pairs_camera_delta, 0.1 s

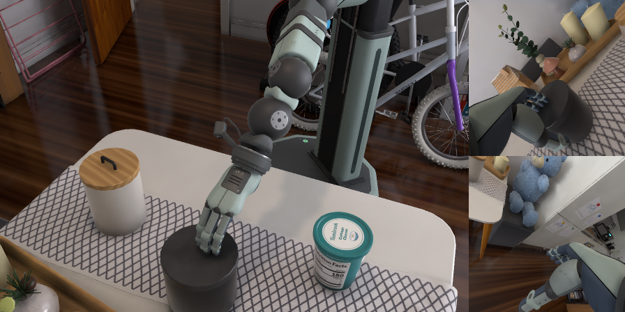R -193 -454 1198, 0 77 64, -93 23 -28, 81, tips 13 -10 103, 18 89 104, 3 90 105, -11 90 102. L -29 122 751, -16 83 54, 48 -41 77, 68, tips 12 1 104, 18 -79 105, 4 -81 105, -11 -79 102. Camera 683, 0 -77 -64

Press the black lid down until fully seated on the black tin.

R: position x=-1 y=+2 z=-1 rotation rx=+0.2 ry=+0.0 rz=+0.0 | L: position x=+2 y=+10 z=+12 rotation rx=+2.3 ry=+0.6 rz=-0.7 grip=-2 thumb thumb_x=+0 thumb_y=+0 thumb_z=+0 index index_x=+0 index_y=+0 index_z=+0 middle middle_x=-1 middle_y=+5 middle_z=+2 ring ring_x=+0 ring_y=+0 ring_z=+0
